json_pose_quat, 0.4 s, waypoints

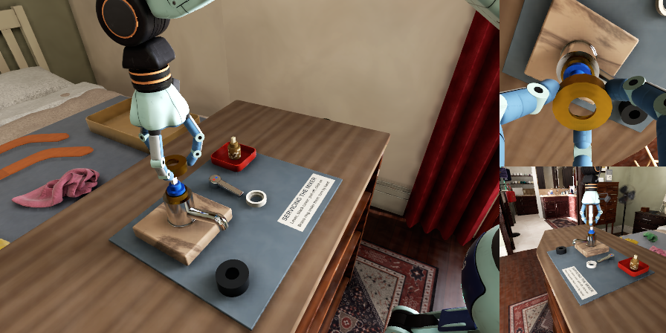R 573 186 176, -1 -1 -100, -100 2 1, 44, tips 0 -31 146, 27 15 146, -25 14 146. Base. Camera 198 482 487, 46 -67 -58, -84 -54 -4
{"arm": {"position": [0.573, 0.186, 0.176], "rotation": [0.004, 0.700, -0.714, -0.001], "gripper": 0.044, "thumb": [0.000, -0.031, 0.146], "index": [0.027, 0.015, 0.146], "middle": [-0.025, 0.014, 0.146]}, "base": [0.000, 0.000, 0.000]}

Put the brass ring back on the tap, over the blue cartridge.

{"arm": {"position": [0.579, 0.188, 0.168], "rotation": [0.003, 0.746, -0.666, 0.000], "gripper": 0.029, "thumb": [0.000, -0.010, 0.137], "index": [-0.001, -0.001, 0.132], "middle": [0.001, -0.002, 0.132]}}
